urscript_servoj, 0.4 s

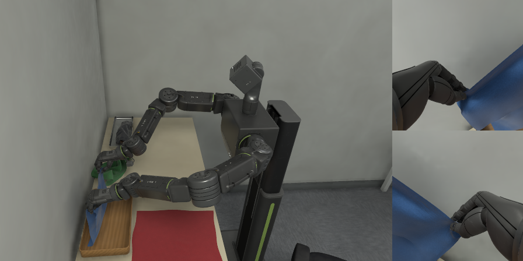R joints 96 9 -115 76 33 -57 100, 690 12 209, 41 1 -91, 91 -1 41, 0, tips 11 32 103, 17 42 105, 3 41 105, -11 39 102, -23 40 92. L joints 101 43 -122 89 25 -35 95, 692 222 209, 41 -6 -91, -91 1 -41, 0, tips 13 -32 105, 19 -41 105, 4 -41 105, -10 -38 102, -23 -40 92. Torso joints 736. Base. Camera 488 1066 1069, -17 -84 -52, -99 15 7
servoj([1.6739, 0.1588, -2.0145, 1.3246, 0.5755, -0.9876, 1.7465]) # right
rq_move(255) # right
set_thumb([0.011, 0.032, 0.103]) # right
set_index([0.017, 0.042, 0.105]) # right
set_middle([0.003, 0.041, 0.105]) # right
set_ring([-0.011, 0.039, 0.102]) # right
set_little([-0.023, 0.040, 0.092]) # right
servoj([1.7575, 0.7550, -2.1242, 1.5582, 0.4305, -0.6084, 1.6537]) # left
rq_move(255) # left
set_thumb([0.013, -0.032, 0.105]) # left
set_index([0.019, -0.041, 0.105]) # left
set_middle([0.004, -0.041, 0.105]) # left
set_ring([-0.010, -0.038, 0.102]) # left
set_little([-0.023, -0.040, 0.092]) # left
set_torso([0.736])
set_base([0.000, 0.000, 0.0000])

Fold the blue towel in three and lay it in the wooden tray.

servoj([1.6288, 0.1878, -2.0207, 1.4349, 0.4982, -1.0611, 1.8183]) # right
set_thumb([0.016, 0.056, 0.092]) # right
set_index([0.016, 0.026, 0.097]) # right
set_middle([0.004, 0.033, 0.101]) # right
servoj([1.6897, 0.8157, -2.0985, 1.6611, 0.3246, -0.6706, 1.7078]) # left
set_thumb([0.016, -0.060, 0.091]) # left
set_index([0.016, -0.025, 0.098]) # left
set_middle([0.004, -0.034, 0.102]) # left
set_base([0.000, 0.000, -0.0001])
